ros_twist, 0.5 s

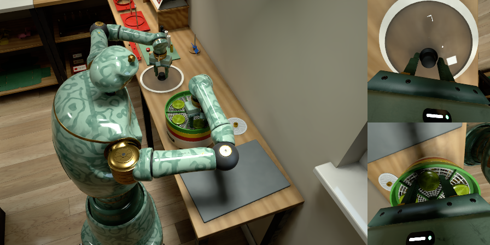R 415 -39 145, 0 1 -100, -100 0 0, 54. L 392 447 29, 0 0 -100, -81 59 0, 46. Base. Camera 78 -827 1107, 22 63 -75, 94 -33 0

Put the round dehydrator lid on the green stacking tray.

right_twist: {linear: {x: -0.001, y: 0.001, z: 0.001}, angular: {x: 0.00, y: 0.00, z: 0.00}}
right_gripper: {position: 0.061}
left_twist: {linear: {x: 0.000, y: 0.000, z: 0.001}, angular: {x: 0.00, y: 0.00, z: 0.00}}
left_gripper: {position: 0.012}
cmd_vel: {linear: {x: 0.000, y: 0.000}, angular: {z: 0.000}}
